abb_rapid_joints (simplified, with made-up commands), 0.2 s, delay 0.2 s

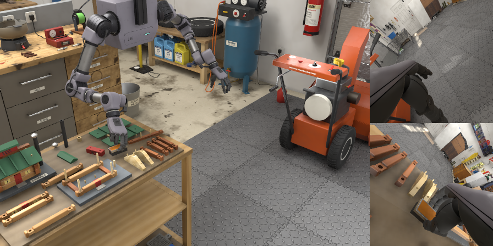R joints -13 28 113 1 -67 18, 411 -446 806, -4 -26 -97, 99 -16 0, 30, tips 14 25 124, 23 70 125, 5 70 125, -11 40 60, -27 38 55. L joints -48 57 117 8 -30 50, 302 444 774, 0 0 -100, -100 0 0, 96, tips 15 12 123, 26 -105 124, 5 -106 125, -16 -106 122, -40 -102 103. Torso joints 439. Base. Camera 1642 -1295 1755, -60 63 -49, 73 68 -1
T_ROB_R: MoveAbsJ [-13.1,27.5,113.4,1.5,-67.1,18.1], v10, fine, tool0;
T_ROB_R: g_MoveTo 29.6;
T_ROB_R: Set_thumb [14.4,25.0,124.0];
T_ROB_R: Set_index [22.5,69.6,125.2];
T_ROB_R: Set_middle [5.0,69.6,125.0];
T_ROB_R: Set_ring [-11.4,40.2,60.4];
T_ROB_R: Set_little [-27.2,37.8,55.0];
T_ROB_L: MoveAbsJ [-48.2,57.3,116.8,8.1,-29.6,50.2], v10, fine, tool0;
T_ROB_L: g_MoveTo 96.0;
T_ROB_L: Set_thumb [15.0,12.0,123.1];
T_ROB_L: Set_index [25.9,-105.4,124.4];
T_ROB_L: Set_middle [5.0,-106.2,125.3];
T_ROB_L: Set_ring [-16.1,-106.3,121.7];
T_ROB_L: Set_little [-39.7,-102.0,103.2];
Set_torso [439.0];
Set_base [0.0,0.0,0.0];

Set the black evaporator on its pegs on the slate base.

T_ROB_R: MoveAbsJ [-5.2,39.5,110.9,14.5,-70.5,17.8], v300, fine, tool0;
T_ROB_R: g_MoveTo 15.1;
T_ROB_R: Set_thumb [19.2,61.9,108.2];
T_ROB_R: Set_index [21.0,51.0,119.7];
T_ROB_R: Set_middle [5.0,51.9,117.6];
T_ROB_R: Set_ring [-11.4,40.8,57.7];
T_ROB_R: Set_little [-27.2,38.3,53.3];
T_ROB_L: MoveAbsJ [-48.1,57.1,116.9,8.1,-29.7,50.0], v10, fine, tool0;
